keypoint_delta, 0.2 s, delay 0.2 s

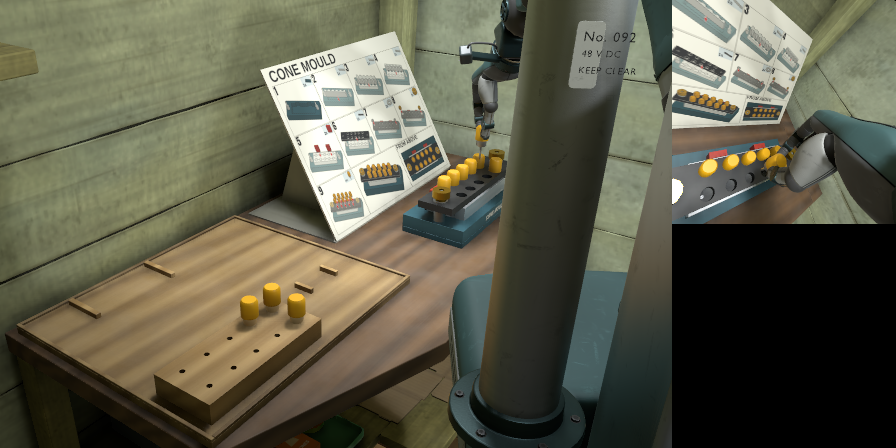R 251 352 1088, 0 100 -1, -7 1 100, 8, tips 16 30 124, 16 62 125, 7 45 62. Base. Camera 515, 0 44 90, 100 -1 0

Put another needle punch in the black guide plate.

R521534525499500511501499494t501511496i502489497m500500500 B500500500
